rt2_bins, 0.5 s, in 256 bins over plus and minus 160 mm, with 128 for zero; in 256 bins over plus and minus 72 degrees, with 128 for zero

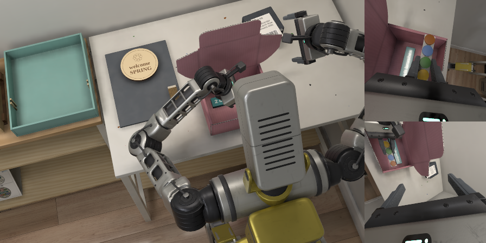R 404 -193 368, 61 14 -78, 79 0 62, 110. L 398 -63 118, -2 -60 -80, -100 3 0, 27. Base. Camera -271 256 1446, 43 -7 -90, -28 -96 -6

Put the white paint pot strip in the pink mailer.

0 128 128 128 128 128 128 0 129 128 100 128 128 128 215 128 128 128
